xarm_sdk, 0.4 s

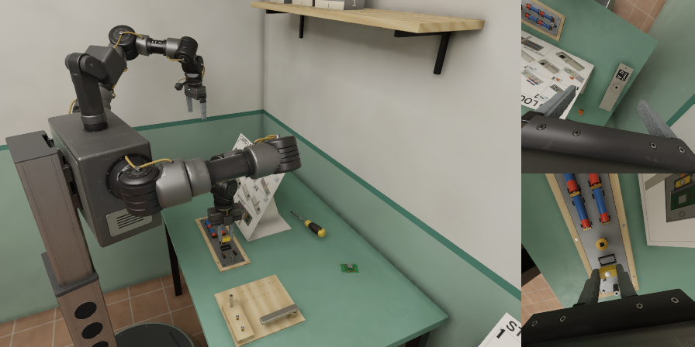R 366 -137 65, 0 0 -100, 96 -28 0, 29. L 538 336 364, 0 0 -100, 0 100 0, 110. Base. Camera -161 -1008 874, 54 69 -48, 79 -62 1
right.set_servo_cartesian([365.8, -137.1, 65.5, -179.8, 0.0, 73.5])
right.set_gripper_position(222)
left.set_servo_cartesian([538.0, 336.2, 364.4, -179.9, 0.0, -180.0])
left.set_gripper_position(850)
base.move(0.0, 0.0, 0.0)

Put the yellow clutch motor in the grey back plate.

right.set_servo_cartesian([364.3, -134.0, 52.3, -179.8, 0.1, 75.8])
right.set_gripper_position(4)
left.set_servo_cartesian([538.0, 334.8, 364.7, -180.0, 0.0, -180.0])
